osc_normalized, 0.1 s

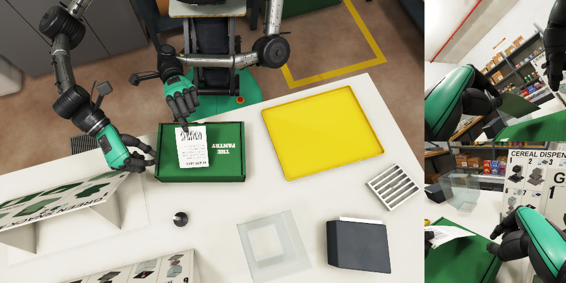R 650 -95 1012, -4 63 -78, 96 23 14, 0, tips 15 36 125, 16 57 126, 6 43 75, -10 40 66, -21 39 60. L 576 -11 1041, 83 36 -43, -40 -17 -90, 0, tips 15 -43 124, 17 -54 126, 7 -45 63, -10 -43 56, -22 -42 50. Base. Camera 820 112 1635, -33 -9 -94, -5 100 -8

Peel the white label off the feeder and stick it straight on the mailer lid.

[0.000, 0.002, -0.001, 0.000, 0.000, 0.000, 1.00, 0.000, 0.000, 0.000, 0.000, 0.000, 0.000, 0.000, 0.000, 0.000, 0.000, 0.000, 0.000, 0.000, 0.000, 0.000, -0.002, -0.006, -0.008, 0.000, 0.000, 0.000, 1.00, 0.000, 0.000, 0.000, 0.000, 0.000, 0.000, 0.000, 0.000, 0.000, 0.000, 0.000, 0.000, 0.000, 0.000, 0.000, 0.000, 0.000, 0.000]
